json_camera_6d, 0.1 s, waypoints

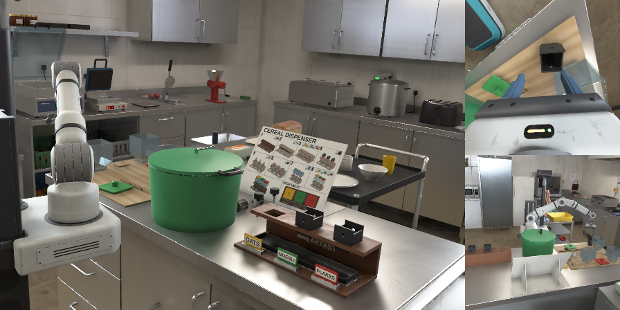R -662 -26 2030, 15 94 31, -30 -25 92, 74. Base. Camera 641, 5 -97 -25
{"arm": {"position": [-0.662, -0.026, 2.030], "rotation": [-0.941, 0.232, -0.247, -0.304, -0.252, 0.919], "gripper": 0.074}, "base": [0.000, 0.000, 0.000]}

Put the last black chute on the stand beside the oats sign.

{"arm": {"position": [-0.683, -0.018, 2.048], "rotation": [-0.939, 0.234, -0.252, -0.308, -0.251, 0.917], "gripper": 0.074}, "base": [0.000, 0.000, -0.001]}
